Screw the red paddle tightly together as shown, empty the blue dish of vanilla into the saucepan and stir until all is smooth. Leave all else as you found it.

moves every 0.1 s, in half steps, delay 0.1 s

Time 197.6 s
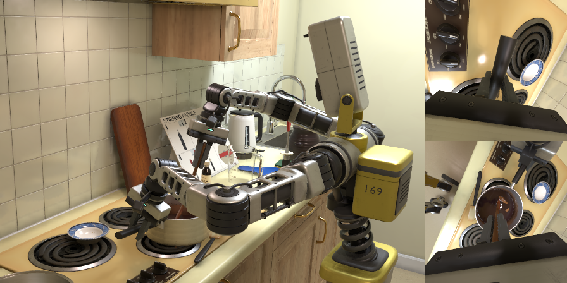C515 R497608596477596485405474481009e560570657 L452646558463591520423458548023e510596486

R522510582515504484500
R483514581518504492500
R446512556514504501500
R423512528508502512500
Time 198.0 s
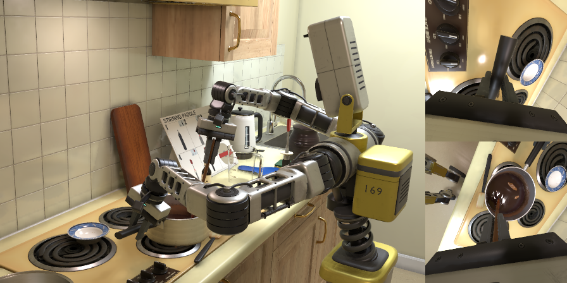C515 R498608611482598493404481481009e561570660 L452646558463591520423458548023e510596486

R422514487499500513500
R435514451493498512500
R469512426487496506500
R505510416483494500500
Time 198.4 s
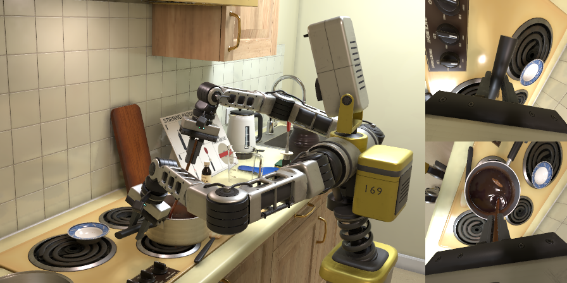C515 R484609607473596493406473482009e557571650 L452646558463591519423459548023e510596486

R546504432484494492500
R574500458487496484500
R584496500495498479500
R577496534502500479500
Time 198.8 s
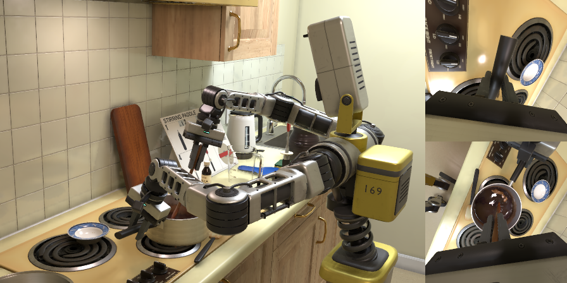C515 R494609596476596485405474481009e558571654 L452646558463591520423458549023e510596486

R548500564508502484500
R510502579513502494500
R468504571514502503500
R437506551512504509500
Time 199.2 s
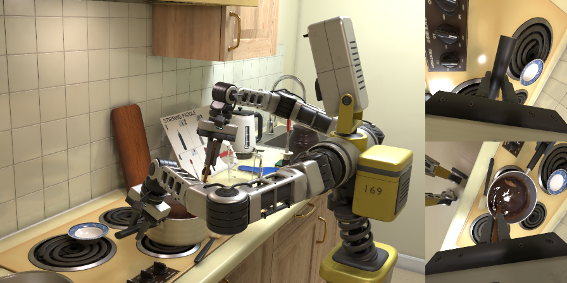C515 R501609609483598492403482481009e562570661 L452646558463591520423458549023e510596486

R422508513504502512500
R422512480500500515500
R443512443493498512500
R473508421487496506500
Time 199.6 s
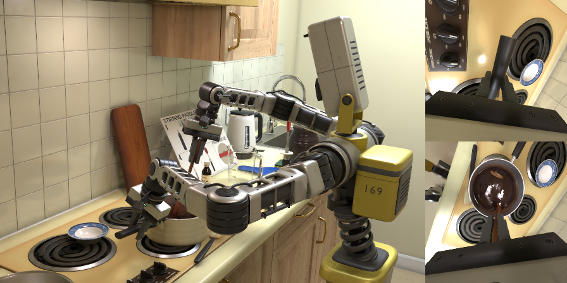C515 R486610610475597494405474482009e557572651 L452646558463591519423459548023e510596486

R517504419484496498500
R553500435485496490500
R578498470489496483500
R584494505497498481500
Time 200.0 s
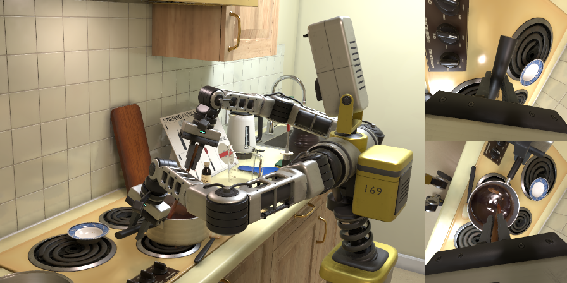C515 R491610596476596486405474482009e557572652 L452646558463591520423458549023e510596486

R568496541505500483500
R540498567510502487500
R497502578514504497500
R460504568513502505500
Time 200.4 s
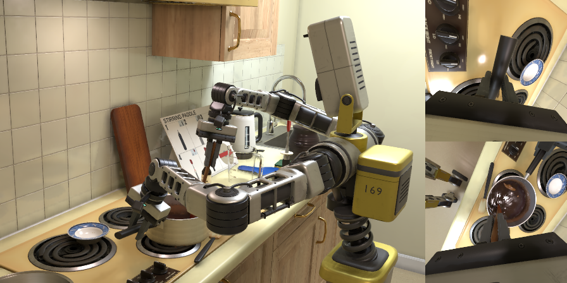C515 R502609606484598490403483481009e561570661 L452646558463591520423458549023e510596486

R432506538508502512500
R419510509505502515500
R426510469499500514500
R447510438493500512500
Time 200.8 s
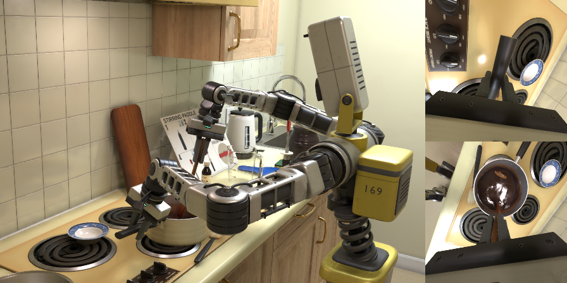C515 R488609612477597493405477482009e558572654 L452646558463591519423459548023e510596486

R486508420488496504500
R525502420484494496500
R560498444485496488500
R580496476492498482500
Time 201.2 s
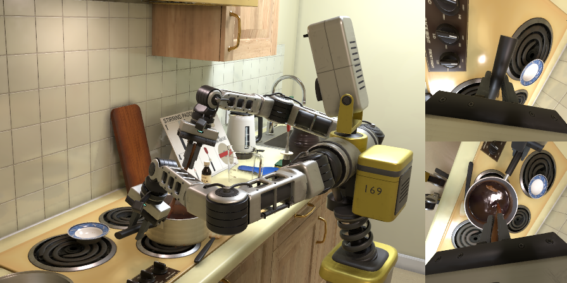C515 R488610598475596487406472481009e557572650 L452646558463591520423458548023e510596486

R580496516498500482500
R564496546506500485500
R528498571511502489500
R488502579515502500500
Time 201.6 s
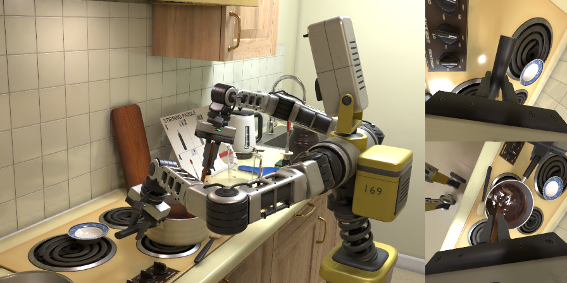C515 R502609603484598489403482481009e561571660 L452646558463591520423458549023e510596486

R450506562512502507500
R426506531506502513500
R420508497503502514500
R427510463499502514500
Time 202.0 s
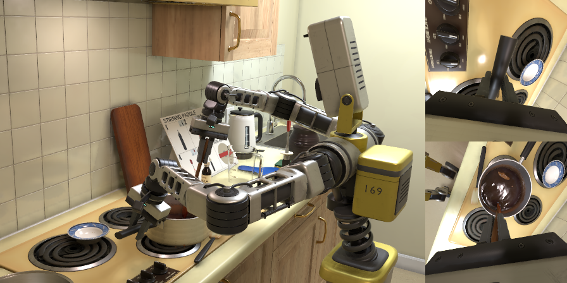C515 R491609613479597493404478481009e559572657 L452646558463591519423458548023e510596486

R458510432492498510500
R494506416487496501500
R535502426485496494500
R568498447488496487500
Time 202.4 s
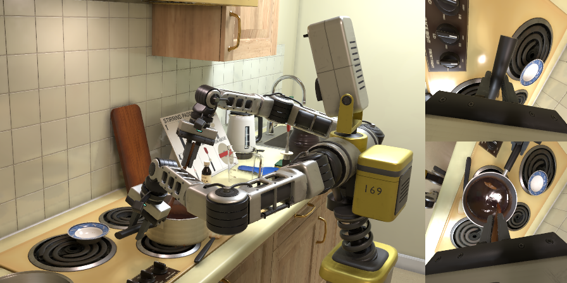C515 R485610600474596489406472482009e556572649 L452646558463591520423458548023e510596486

R585496486492498482500
R582494515499498480500
R550496521501500486500
R518500509
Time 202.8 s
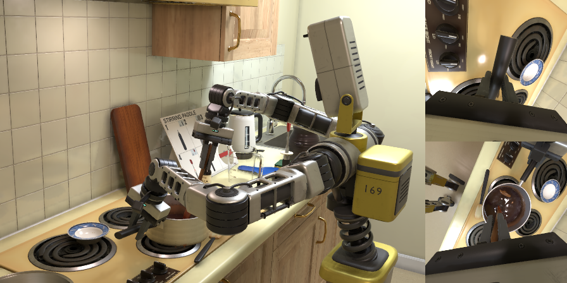C515 R501609598483598486404480481009e559572657 L452646558463591520423458549023e510596486

hold
hold
hold
hold
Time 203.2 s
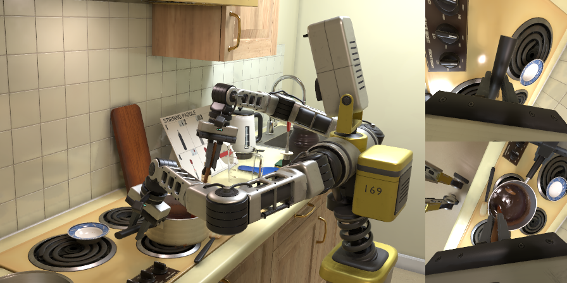C515 R502609599484598486403482481009e559571657 L452646558463591520423458549023e510596486

hold
hold
hold
hold
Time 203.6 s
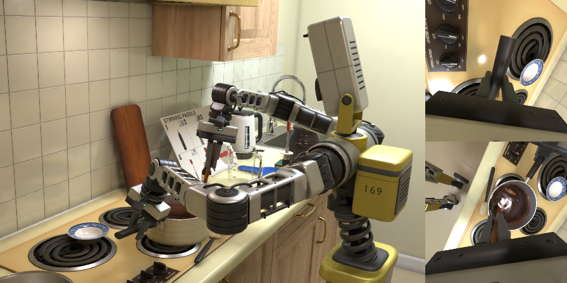C515 R502609599484598486403482481009e559571657 L452646558463591520423458549023e510596486

hold
hold
hold
hold
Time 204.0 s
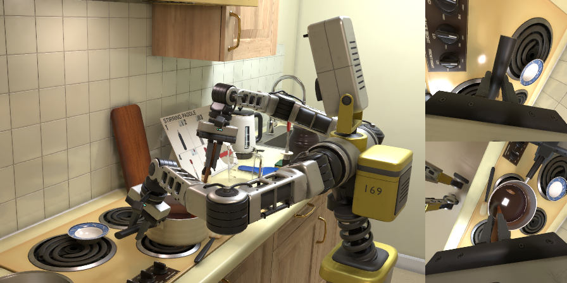C515 R502609599484598486403482481009e559571657 L452646558463591520423458549023e510596486

hold
hold
hold
hold
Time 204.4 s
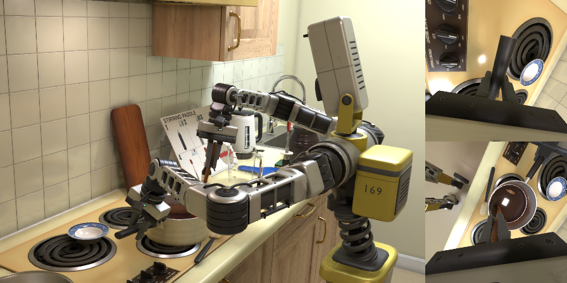C515 R502609599484598486403482481009e559571657 L452646558463591520423458549023e510596486

hold
hold
hold
hold
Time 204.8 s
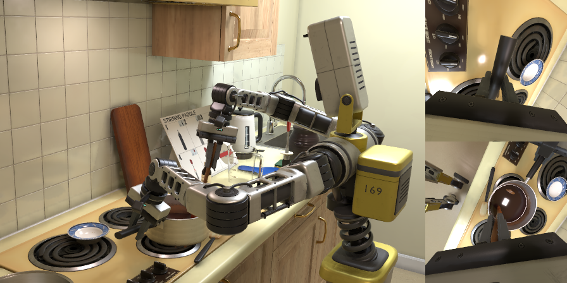C515 R502609599484598486403482481009e559571657 L452646558463591520423458549023e510596486

hold
hold
hold
hold
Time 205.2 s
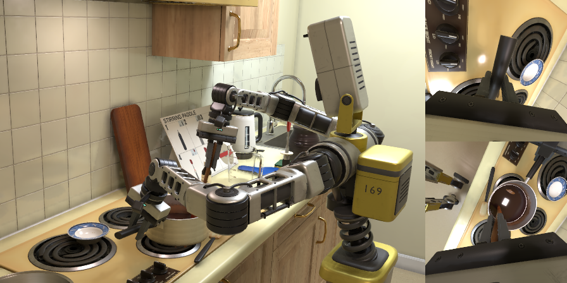C515 R502609599484598486403482481009e559571657 L452646558463591520423458549023e510596486

hold
hold
hold
hold
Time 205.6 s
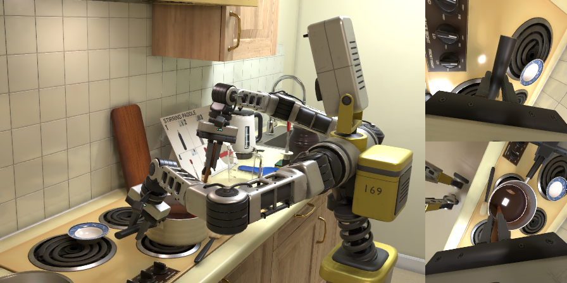C515 R502609599484598486403482481009e559571657 L452646558463591520423458549023e510596486

hold
hold
hold
R500504500
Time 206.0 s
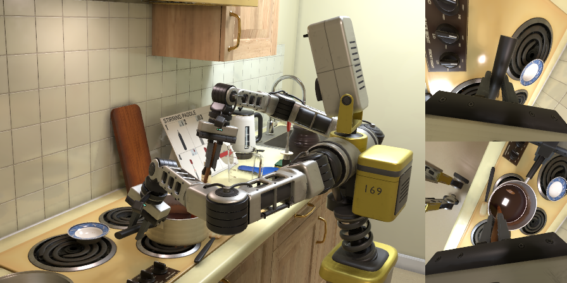C515 R502609599484598486403482481009e559571657 L452646558463591520423458549023e510596486

R500508500
R500510500
R500500500500500500500 L500500500500500500500
hold
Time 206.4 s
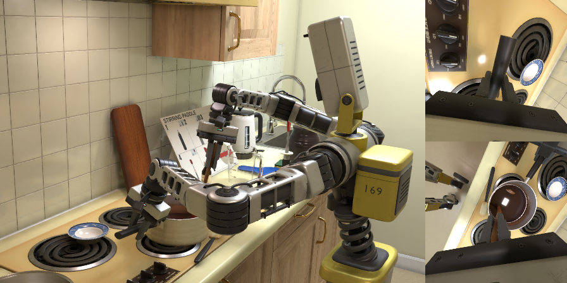C515 R502609599484598487404481481009e559571657 L452646558463591519423458548023e510596486

hold
hold
hold
hold
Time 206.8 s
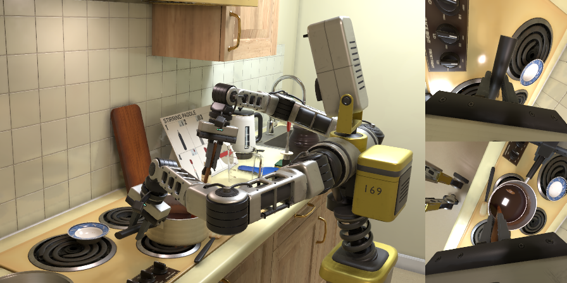C515 R502609599484598486403482481009e559571657 L452646558463591520423458548023e510596486

R488482525482496497500
R478466545467494496500
R473466530470496499500
R474476490486498503500
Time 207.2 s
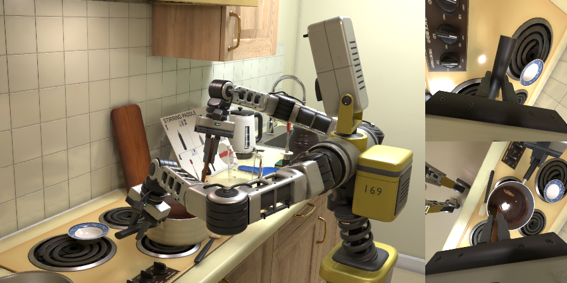C515 R499604605486595472404481482009e561574662 L452646558463591520423458549023e510596486

R468488462495500507500
R460498454495500507500
R455504455493498506500
R457506457493498506500
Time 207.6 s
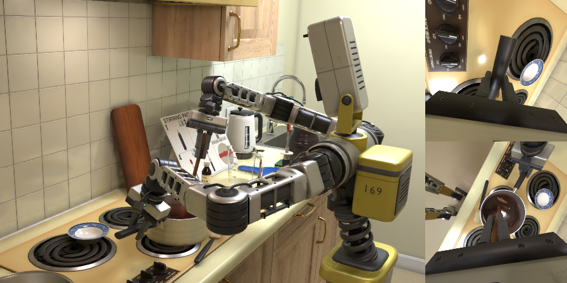C515 R492602597483593466405476482009e557574653 L452646558463591520423458549023e510596486

R474524473496500505500
R491540490
R500534500
R501520503
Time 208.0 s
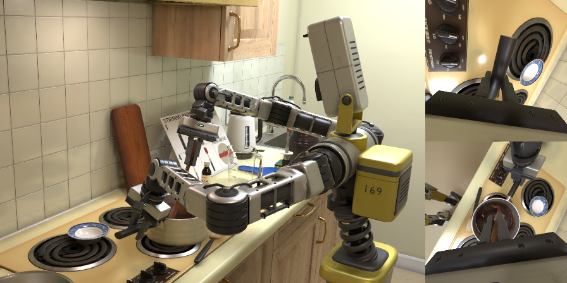C515 R487607592480591463406472482009e556577651 L452646558463591520423458549023e510596486

R499498502
R500478500
R507474494
R514484491
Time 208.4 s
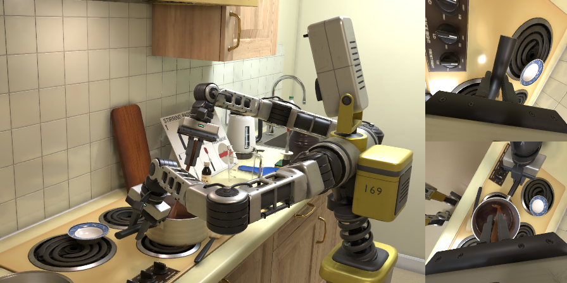C515 R487604592481591464405474482009e556575649 L452646558463591520423458548023e510596486

R511514494498500499500
R503536499
R499534502
hold
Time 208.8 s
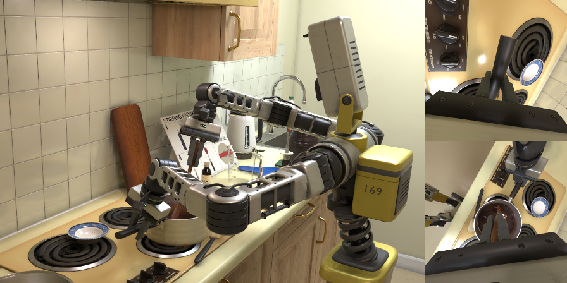C515 R489606591481591463405473483009e556577652 L452646558463591520423458548023e510596486

R500496500
R501476498
R507472494
R511484494499498497500
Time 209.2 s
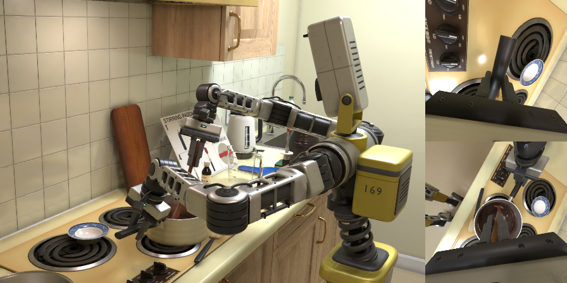C515 R489604591482591463405474482009e556575651 L452646558463591520423458549023e510596486

R508512497
R503536499
R502534501
hold
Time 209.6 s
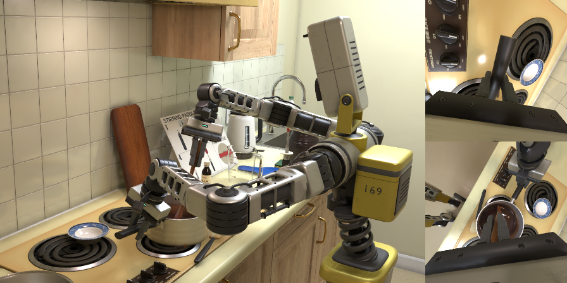C515 R491607590482591462405474482009e556577652 L452646558463591520423458549023e510596486

R500494500
R498474499
R503470497
R509484499
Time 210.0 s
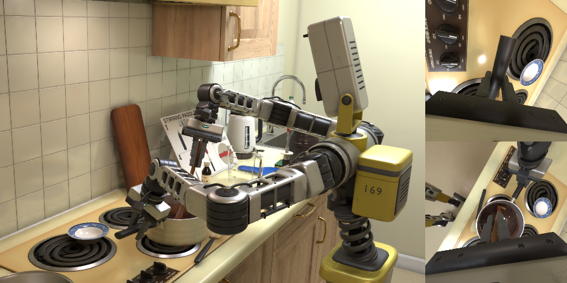C515 R491604590483591463405475482009e556575651 L452646558463591520423458549023e510596486

R508514501
R504536500
R500534500501500498500
hold
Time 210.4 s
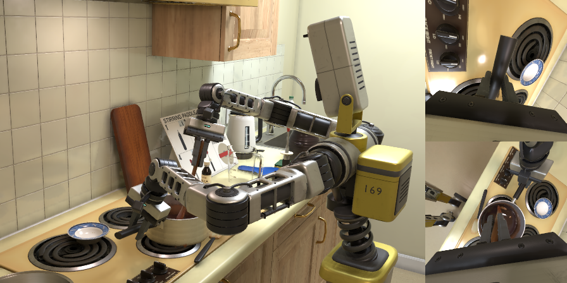C515 R492607590483591462405474482009e556577653 L452646558463591520423458549023e510596486

R500492500
R501472503
R510470519503500497500
R520480536505502498500
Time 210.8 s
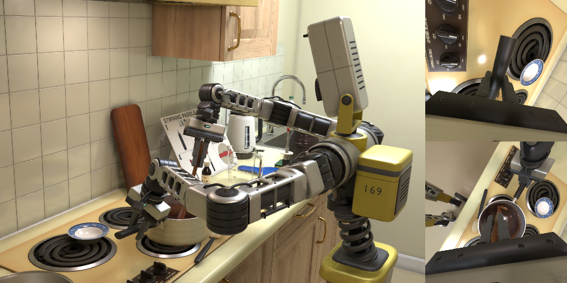C515 R493604591484592463405476482009e557575653 L452646558463591520423458549023e510596486

R525490546505502498500
R526494542506502496500
R518498526
R505500508
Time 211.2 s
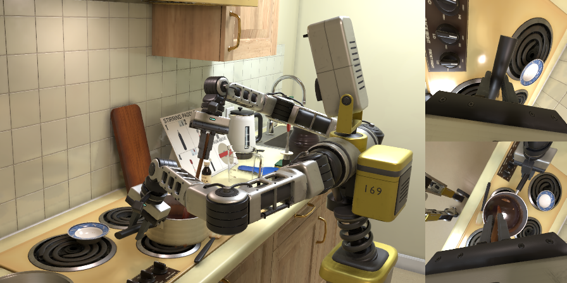C515 R498602600485593467404479482009e560574660 L452646558463591520423458549023e510596486

hold
hold
hold
hold
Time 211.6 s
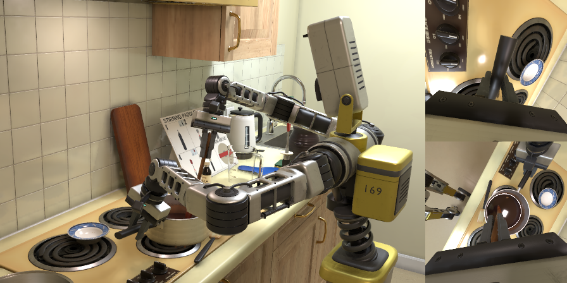C515 R498602600486593467404479482009e560574660 L452646558463591520423458549023e510596486

hold
hold
hold
hold
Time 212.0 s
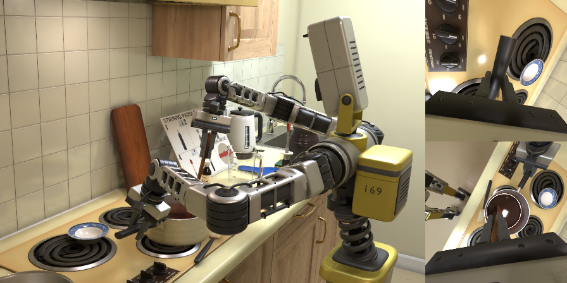C515 R498602600486593468404479482009e560574660 L452646558463591520423458549023e510596486

hold
hold
hold
hold
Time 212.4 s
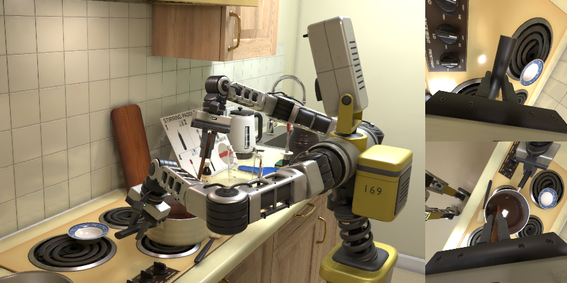C515 R498602600486593467404479482009e560574660 L452646558463591520423458549023e510596486

hold
hold
hold
hold
